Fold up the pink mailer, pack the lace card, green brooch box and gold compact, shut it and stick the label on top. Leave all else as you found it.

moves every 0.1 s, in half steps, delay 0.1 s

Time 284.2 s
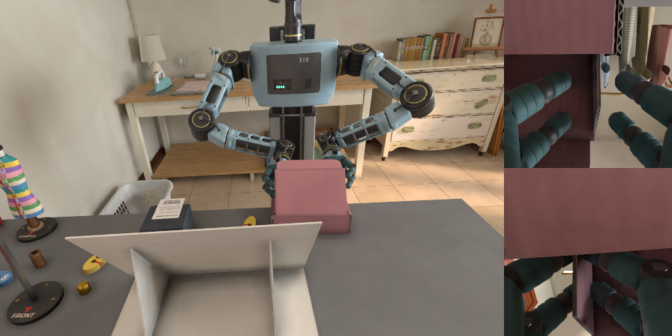C528 R511616434480509402597488479000t518488630i519502629m481508629r481494630e451587501 L557615446490515402599498490034t518527631i519477631m481477631r481526631e627571482

L440438572556494496500
L428416542556496496500i500499500
Rr500518489 L419402515554500494500
L412400488550502495500
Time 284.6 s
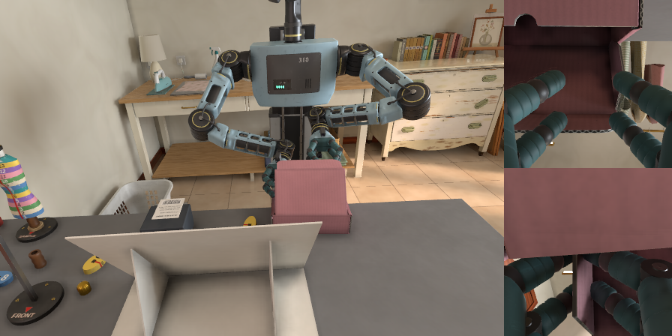C528 R511616434480509402597488479000t518488630i519502629m481508629r481494630e451586501 L550608456493540408600500493034t518526631i519475631m481475631r481525631e622570479

L408412464546502495500
L411434437538502497500e429466470
L421464423530500498500
L441500426520500500500
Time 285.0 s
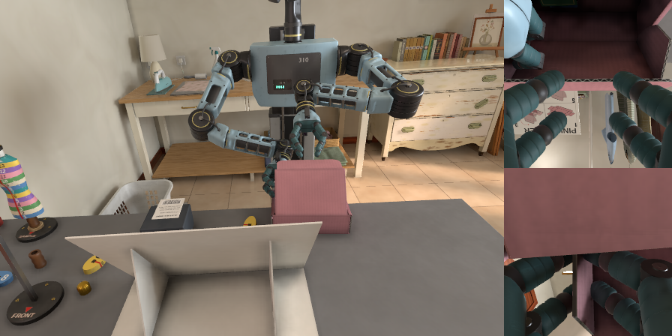C528 R511616434480509402597488479000t518488630i519502629m481508629r481494630e451586501 L535594452495562422600498492035t518526631i519475631m481475631r481525631e611566474

L465526442
L483530464
hold
hold
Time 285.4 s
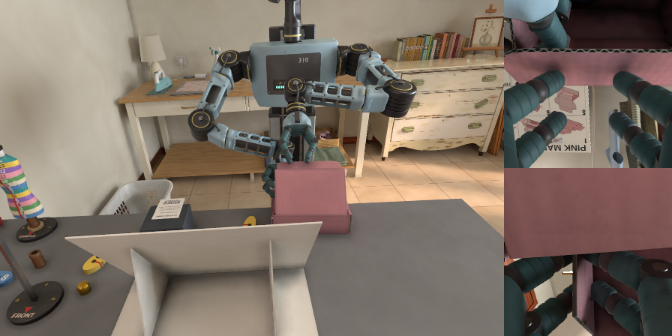C528 R511616434480509402597487479000t518488630i519502629m481509629r481494630e451587501 L528595442495569428600499492034t518526631i519475631m481475631r481525631e606565472

Li500498501
hold
L502502500500500500500
hold
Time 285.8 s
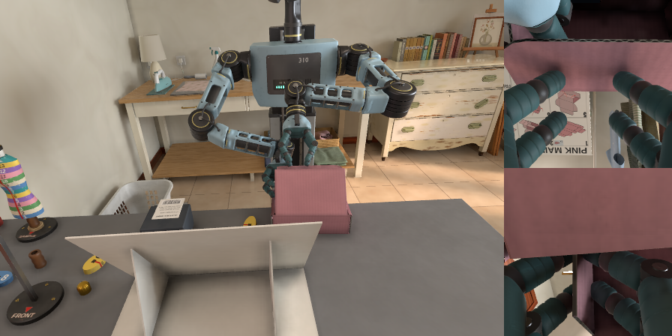C528 R511616434480509402597488479000t518488630i519502629m481509629r481494630e451587501 L527596441495569428600499492034t518526631i519476631m481475631r481525631e606565473

Li500498501
Rt501508496i499485491m499495499r499521487
R500504498t501515492i499476483m499484493r499530478e502524522 Li500497501
Rt501521488i499469475m499476486r499536469e503552550
R500504500m499476487e506572576
